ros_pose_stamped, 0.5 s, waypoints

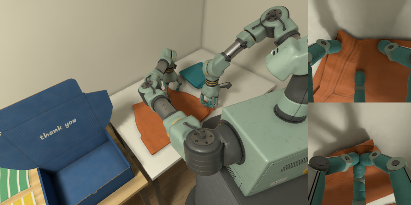R 421 -33 38, 0 0 -100, -75 66 0, 0, tips 0 -9 143, 7 4 143, -6 2 142. L 633 105 18, 0 0 -100, -20 -98 0, 62, tips 0 39 147, 34 -20 146, -33 -19 146. Base. Camera -182 371 785, 70 -13 -71, -30 -95 -11
right_pose: {position: {x: 0.4205, y: -0.0330, z: 0.0375}, orientation: {x: 0.410, y: -0.912, z: 0.001, w: 0.000}}
right_gripper: {position: 0.0000}
right_thumb: {thumb_x: 0.0000, thumb_y: -0.0093, thumb_z: 0.1434}
right_index: {index_x: 0.0065, index_y: 0.0040, index_z: 0.1427}
right_middle: {middle_x: -0.0056, middle_y: 0.0019, middle_z: 0.1416}
left_pose: {position: {x: 0.6327, y: 0.1052, z: 0.0184}, orientation: {x: 0.995, y: -0.102, z: 0.002, w: 0.001}}
left_gripper: {position: 0.0618}
left_thumb: {thumb_x: 0.0000, thumb_y: 0.0392, thumb_z: 0.1468}
left_index: {index_x: 0.0338, index_y: -0.0196, index_z: 0.1464}
left_middle: {middle_x: -0.0333, middle_y: -0.0192, middle_z: 0.1465}
base: {forward: 0.0000, left: 0.0000, turn_left: 0.000}

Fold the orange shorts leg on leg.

right_pose: {position: {x: 0.4205, y: -0.0331, z: 0.0375}, orientation: {x: 0.409, y: -0.912, z: 0.002, w: 0.000}}
right_gripper: {position: 0.0275}
right_thumb: {thumb_x: 0.0000, thumb_y: 0.0145, thumb_z: 0.1264}
right_index: {index_x: -0.0226, index_y: -0.0130, index_z: 0.1154}
right_middle: {middle_x: 0.0220, middle_y: -0.0128, middle_z: 0.1166}
left_pose: {position: {x: 0.6319, y: 0.1050, z: 0.0110}, orientation: {x: 0.995, y: -0.102, z: 0.001, w: 0.001}}
left_gripper: {position: 0.0620}
left_thumb: {thumb_x: 0.0000, thumb_y: 0.0394, thumb_z: 0.1467}
left_index: {index_x: 0.0341, index_y: -0.0194, index_z: 0.1463}
left_middle: {middle_x: -0.0344, middle_y: -0.0195, middle_z: 0.1472}
